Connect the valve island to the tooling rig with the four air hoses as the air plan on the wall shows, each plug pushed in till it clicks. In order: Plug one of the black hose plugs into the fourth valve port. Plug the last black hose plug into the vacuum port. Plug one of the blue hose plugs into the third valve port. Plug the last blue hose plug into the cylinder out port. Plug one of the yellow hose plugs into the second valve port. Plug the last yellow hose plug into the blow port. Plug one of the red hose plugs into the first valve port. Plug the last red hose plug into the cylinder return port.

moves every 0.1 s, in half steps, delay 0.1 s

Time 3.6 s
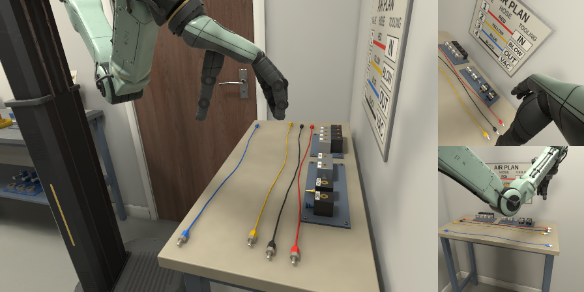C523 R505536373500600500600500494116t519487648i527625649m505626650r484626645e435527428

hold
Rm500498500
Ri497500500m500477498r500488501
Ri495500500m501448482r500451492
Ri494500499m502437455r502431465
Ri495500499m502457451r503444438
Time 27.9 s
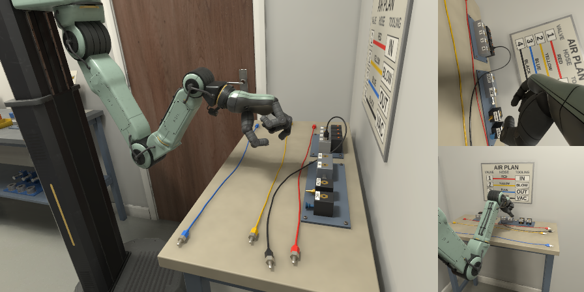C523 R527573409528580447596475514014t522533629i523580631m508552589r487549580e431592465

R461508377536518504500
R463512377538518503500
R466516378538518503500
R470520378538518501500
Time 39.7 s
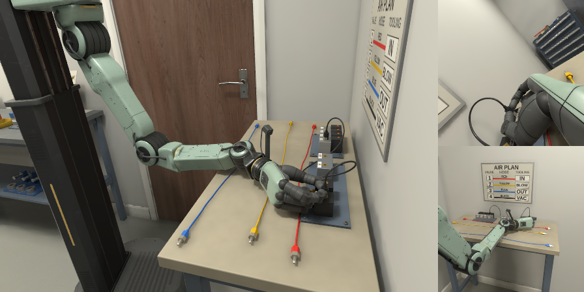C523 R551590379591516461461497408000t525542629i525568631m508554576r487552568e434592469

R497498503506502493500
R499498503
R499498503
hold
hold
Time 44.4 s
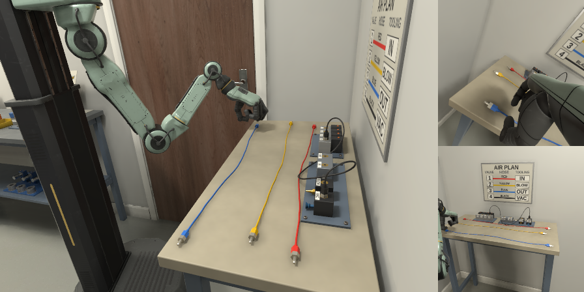C523 R525594524509599508594494467015t523533629i523580631m508552589r487549580e429595503

R506504508
R513508516501500502500
R518512523502500504500
R519516525502500506500
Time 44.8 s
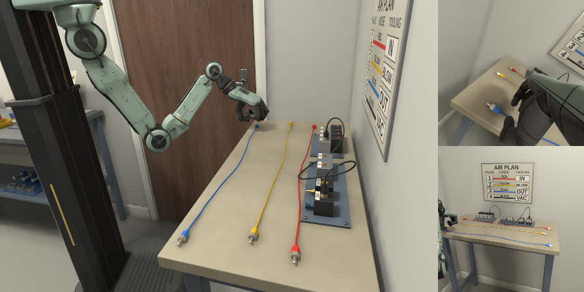C523 R527595527508599508594495467015t523533629i523580631m508552589r487549580e431594505

R519520525502500506500
R517522519502500506500
R508526509
R502526504
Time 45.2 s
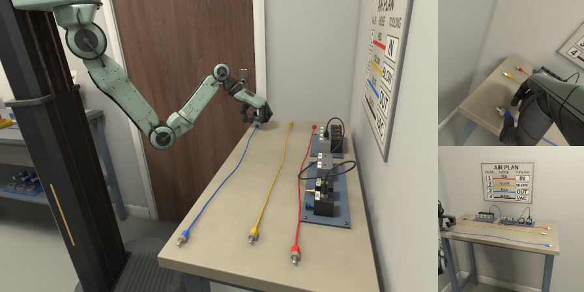C523 R531600531504599509594500466015t523533629i523580631m508552589r487549580e433593506

R498522501
R498514501500500500500
R500506500
hold
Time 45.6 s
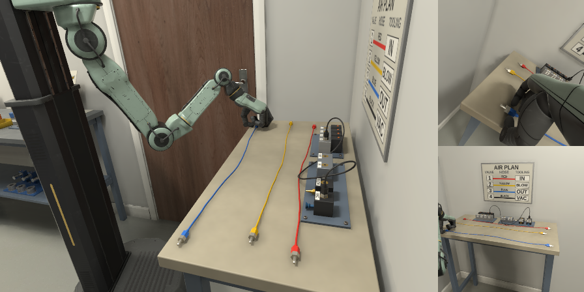C523 R531604532504599510594500466014t523533629i523580630m508552589r487549580e432594506

hold
R499504498t500501500i500499500
R499506498t499505500i500495500
hold
R500506500i501495500
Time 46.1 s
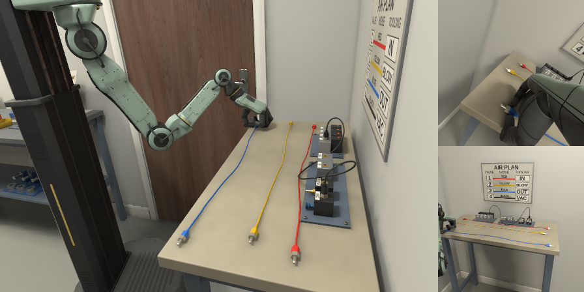C523 R531604531504599510594499466009t522536628i524576630m508552589r487549580e431594506

R500506500i500496500
Rt500501500i500496500
Rt500502501i500496501
Rt500503501i500496501
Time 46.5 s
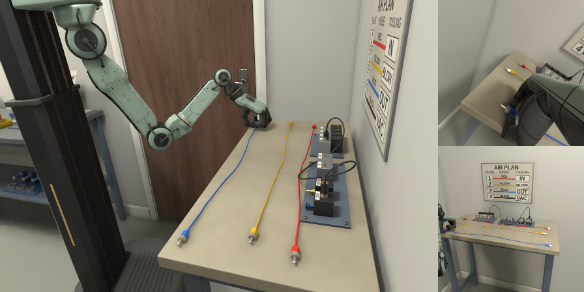C523 R531604531504599510594499466005t522538628i524571630m508552589r487549580e431594506

Rt500499500i500501500
Rt500501499i500499499m500500499r500500499
Rt501503498i501497498m500500496r500500496
Rt501504499i501496499
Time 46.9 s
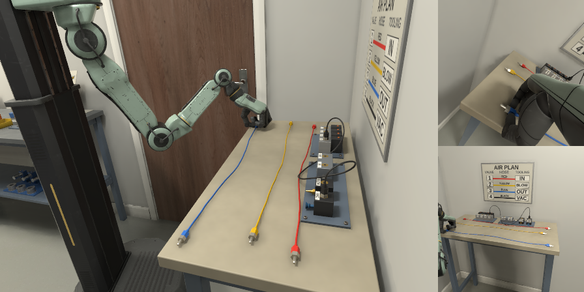C523 R531604531504599510594500466003t522539627i524570630m508552587r487549578e431594506

R500502500m500500496r500500496
R500498500t500505499i500495499m500500496r500500497
R500494500m500500496r500500497
R500488500i501494498m500500496r500501497
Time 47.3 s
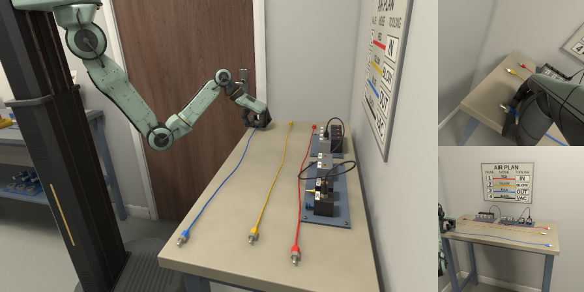C523 R531604531504599510594500466002t522540628i524569630m508553582r487549573e432594506

R500482500t501506498m500500496r500501497
R500480500
R500478500m500501497r500501497
R500480500
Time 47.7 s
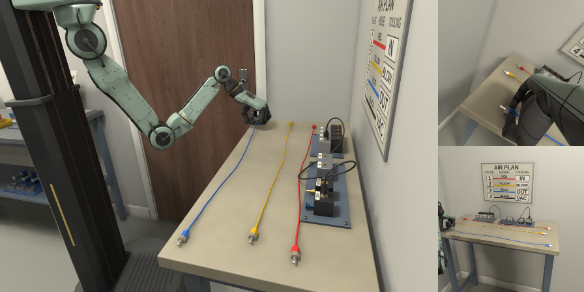C523 R531599531504599510594500466002t522540628i525569630m508553578r487550570e434593506

R500486500
Rm500501499r500501499
hold
hold
R507484491491494499500t502511495i502490495m500499501r500500501
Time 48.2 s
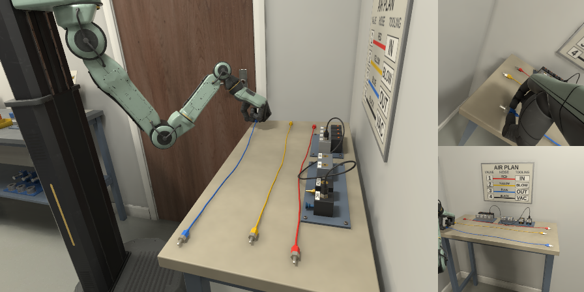C523 R531598531504599510594500466003t522540628i525569630m508554576r487551568e434593507

R516466480481488495500t503518492i503484491m500499502
R524454470471484493500t503520490i503482489m500500501
R532448463465482493500t503520490i503482489r500500499
R538448451456478495500i503481488m500500499
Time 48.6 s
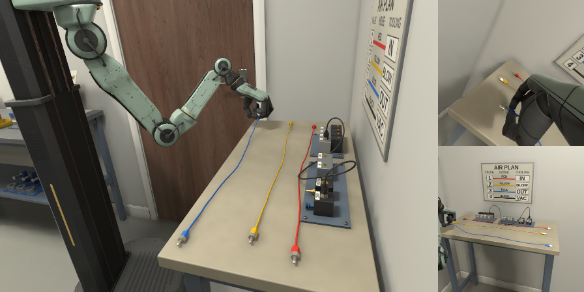C523 R535590526507600493597491477000t523542628i526568630m508554577r487551569e440589509

R543454443452476494500m500500499
R547462437451476492500
R550468433449476491500
R550476429449476491500
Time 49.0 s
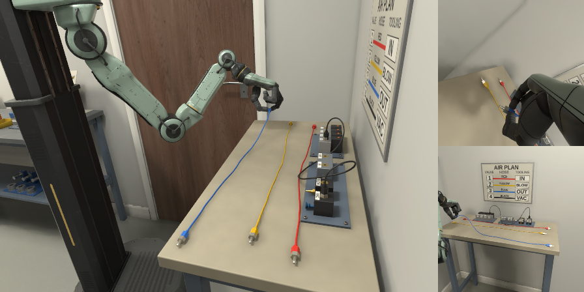C523 R546580511516590460598483499000t522542629i525568631m508554576r487551568e445587508

R551484426449476493500
R555492420451474497500
R560498416452472499500
R562502415454470500500
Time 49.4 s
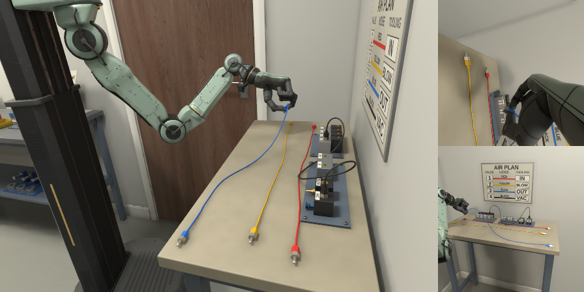C523 R558575493528569433596485525000t522542628i525568631m508554576r487551567e446587502

R563508417456468499500
R560512422459464496500
R556516428462464492500
R549516442469468489500
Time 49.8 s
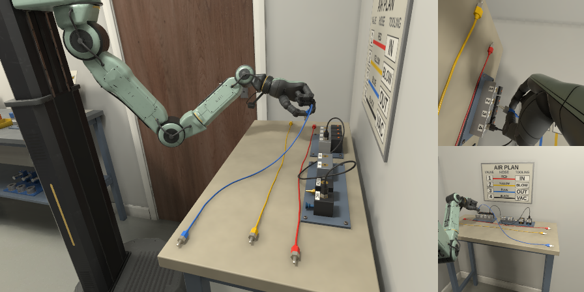C523 R573576475547544424586497551000t522542628i525568631m508554576r487551567e446588494

R540518457475472487500
R528516473481478486500
R517512484489486489500
R508508492495492493500
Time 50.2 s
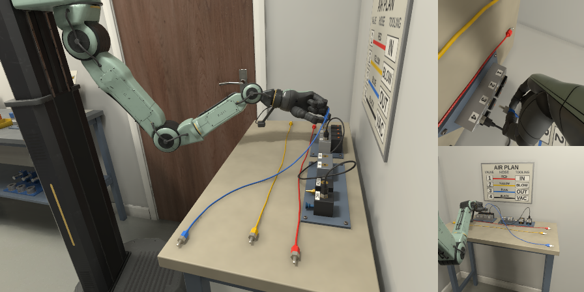C523 R582578466563526427575501566000t522542628i525568631m508554576r487551567e444589489

hold
hold
hold
hold
R501508502
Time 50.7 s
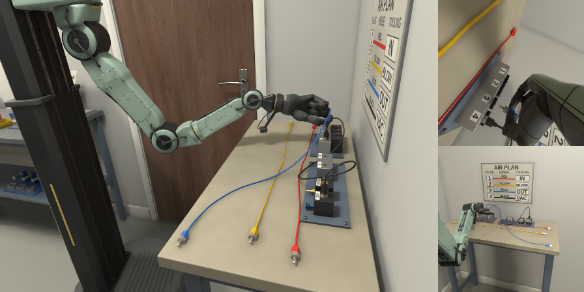C523 R583579466565524428574500567000t522542628i525568631m508554576r487551567e443590488

R501516502
R501518502
R501514502
R500510500
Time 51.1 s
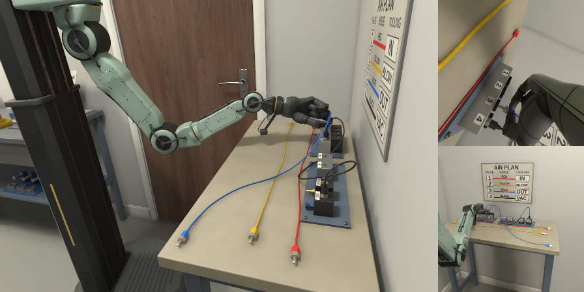C523 R583582466565524428574500567000t522542628i525568631m508554576r487551567e442590488

R500508500
R500508500
R500506500
R498506501
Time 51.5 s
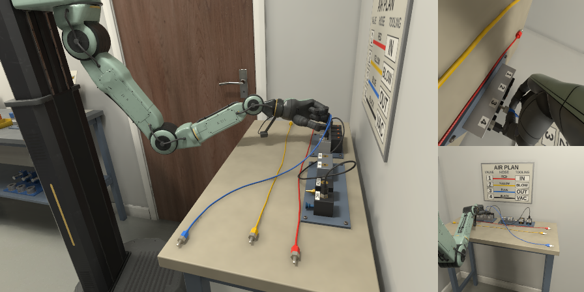C523 R583584466566524428574500568000t522542628i525568631m508554576r487551567e442590488

R498508501
R498508501
R499508503
R499508503
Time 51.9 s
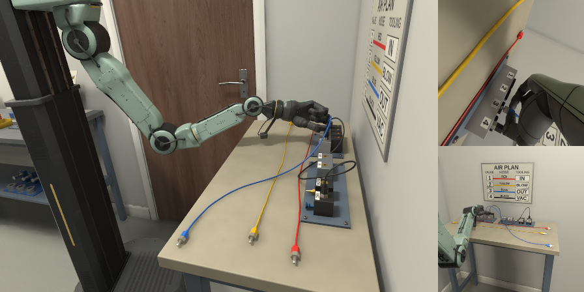C523 R583585466566524428574500568000t522542629i525568631m508554576r487551567e441590488

hold
hold
hold
hold
R496510502503500501500
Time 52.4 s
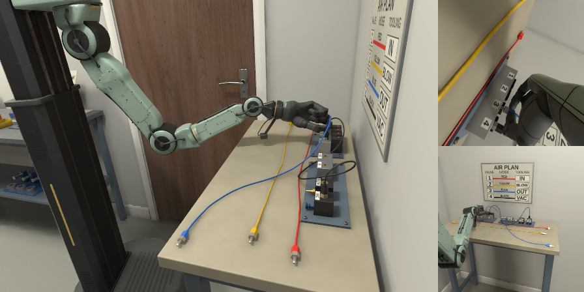C523 R583585466566524428574500568000t522542629i525568631m508554576r487551567e441591488

R497516503504500500500
R497518503
R497520503503502501500
R499524503
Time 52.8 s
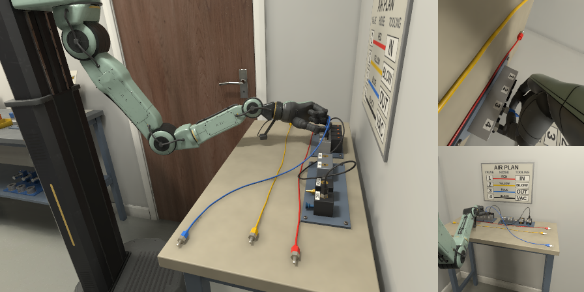C523 R582586466566524429574498567000t521542629i525568631m508554576r487551567e441591489

R499526503
R501530502
R501528502
hold
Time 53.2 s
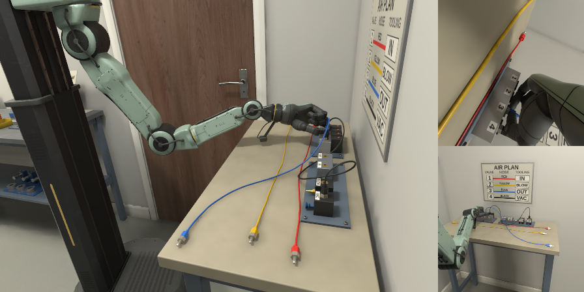C523 R582588466565524428574497567000t520543628i525568631m508554576r487551567e440591489

R501526502t507519490i504480486r500501500
Rt506519489i504480487
R501524502
R501516502
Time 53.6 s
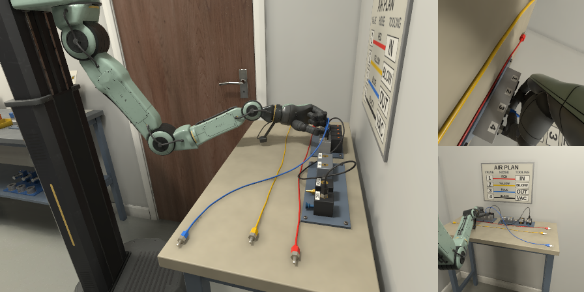C523 R582588466565525428574497567000t519543628i524568632m508554576r487552567e440591489

R501506502499498503500
R501498502497498503500
R501492502496500502500
R501492502
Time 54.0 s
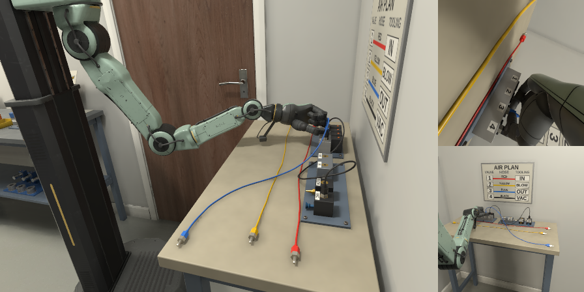C523 R582588466565525429574500567000t520542628i524568632m508554576r487552567e440591489

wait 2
R501496502t502510495i502490494
R501498502t499500500i500499500
Rt500499500i500501500
hold
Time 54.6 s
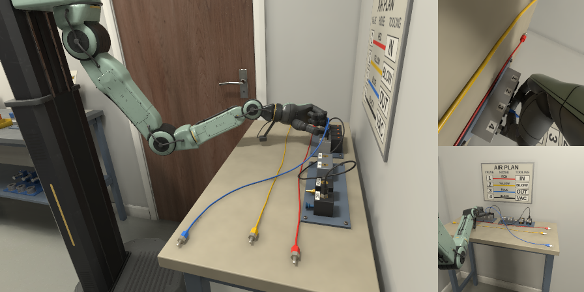C523 R582587467566524428574500567001t521541629i524568632m508554576r487552567e440591489

Rt500499500i500502500
R498500501
R489496511t499495500i499505500m500500501r500500501
R479492522501500502500t501492499i499509499m500499506r500498505
R465482535504504505500t501492501i499509499m500500507r500499506
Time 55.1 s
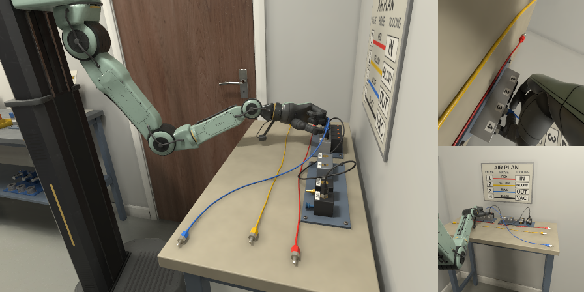C523 R581587468566524429574500568007t521537629i524573632m508554577r487552568e438592490

R453474542510506509500t501497500m500500507r500499506
R439462535518512512500m500500507r500499506
R427452513523518512500m500499506r500498505
R420458475524522511500r500498504
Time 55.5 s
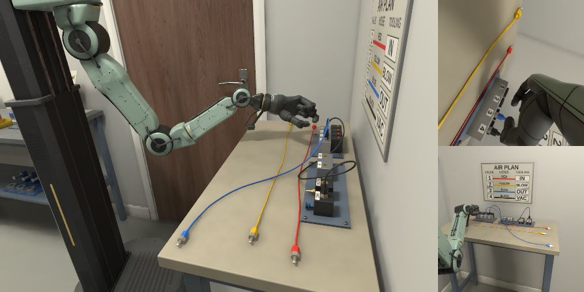C523 R569580476559536428578498563015t522533629i523580631m508553587r487550577e435594493

R416470440524522510500r500499502
R420478419524522505500
R423484411524524501500
R424486408523522499500
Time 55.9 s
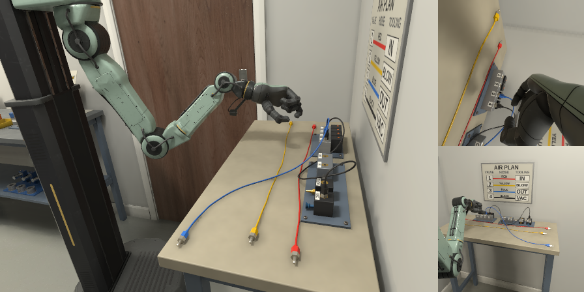C523 R550574463546551428587492549015t522533628i523580631m508552589r487548579e430596488

R426488408522520500500
R427490405523520499500
R428492402524520496500
R428496402524518496500
